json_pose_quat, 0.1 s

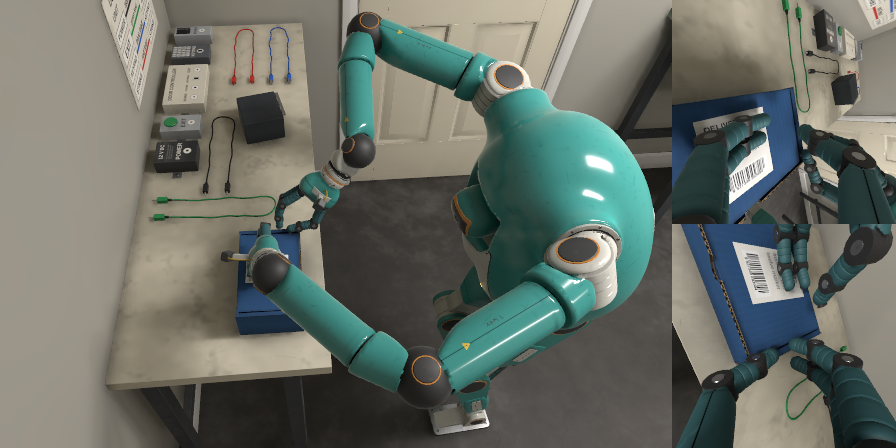R 545 -63 104, 68 19 -71, 73 -27 62, 11, tips 0 -14 145, 12 14 147, -12 14 146. L 606 5 116, 16 -74 -65, -24 -67 70, 32, tips 0 24 146, 12 -23 147, -12 -27 148. Base. Camera 520 691 1047, -7 -62 -78, -100 10 1
{"right": {"position": [0.545, -0.063, 0.104], "rotation": [0.149, 0.718, 0.583, 0.350], "gripper": 0.011, "thumb": [0.000, -0.014, 0.145], "index": [0.012, 0.014, 0.147], "middle": [-0.012, 0.014, 0.146]}, "left": {"position": [0.606, 0.005, 0.116], "rotation": [0.397, 0.906, -0.079, 0.122], "gripper": 0.032, "thumb": [0.000, 0.024, 0.146], "index": [0.012, -0.023, 0.147], "middle": [-0.012, -0.027, 0.148]}, "base": [0.000, 0.000, 0.000]}

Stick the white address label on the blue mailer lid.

{"right": {"position": [0.545, -0.063, 0.095], "rotation": [0.148, 0.719, 0.585, 0.344], "gripper": 0.028, "thumb": [0.000, -0.032, 0.150], "middle": [-0.012, 0.013, 0.146]}, "left": {"position": [0.626, 0.014, 0.113], "rotation": [0.398, 0.906, -0.079, 0.124], "gripper": 0.034, "thumb": [0.000, 0.025, 0.146], "middle": [-0.012, -0.030, 0.148]}}
